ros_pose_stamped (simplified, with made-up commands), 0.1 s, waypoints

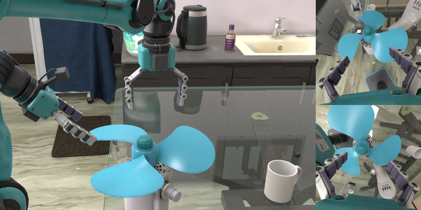R 480 -135 361, 0 0 -100, 86 -51 0, 116. L 314 -66 329, 67 -23 -71, -32 -95 0, 116. Camera -105 -754 769, 62 65 -43, 73 -69 1
right_pose: {position: {x: 0.4804, y: -0.1348, z: 0.3612}, orientation: {x: -0.869, y: -0.495, z: -0.001, w: 0.001}}
right_gripper: {position: 0.1157}
left_pose: {position: {x: 0.3138, y: -0.0665, z: 0.3294}, orientation: {x: 0.911, y: -0.151, z: 0.379, w: 0.062}}
left_gripper: {position: 0.1160}

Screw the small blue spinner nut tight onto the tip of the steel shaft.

finished: true
